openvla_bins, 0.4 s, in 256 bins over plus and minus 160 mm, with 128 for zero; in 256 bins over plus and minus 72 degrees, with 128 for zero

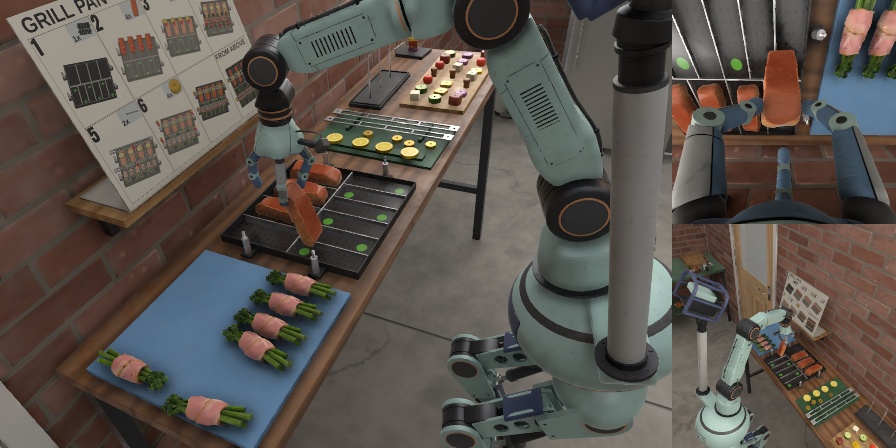R -99 -69 973, 5 77 63, -83 38 -41, 67, tips 0 -33 146, 23 17 151, -55 32 146. Base. Camera 692, -10 -78 -62

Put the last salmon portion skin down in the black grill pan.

111 132 142 120 118 125 94 128 128 128 128 128 128 128 128 128 128 128 128
